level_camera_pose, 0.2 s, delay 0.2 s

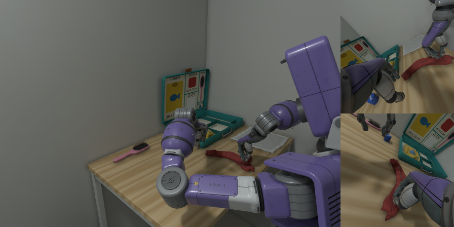R 335 535 875, 6 99 -12, -44 13 89, 0, tips 15 43 123, 20 57 125, 4 54 124, -13 52 122. L 128 458 897, 8 98 15, -46 17 -87, 39, tips 15 -20 124, 21 -74 125, 4 -74 125, -13 -75 122. Base. Camera 581, -1 33 94, 100 2 0
R584634469506599488456513589000t500500500i500500500m500500500r500500500 L532614474508598515454517413039t500500500i500500500m500500500r500500500 B500500500

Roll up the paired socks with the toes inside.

R584633469507599486456515588000t501508497i500492497m501498499 L532615474508598515454517413040i500501500
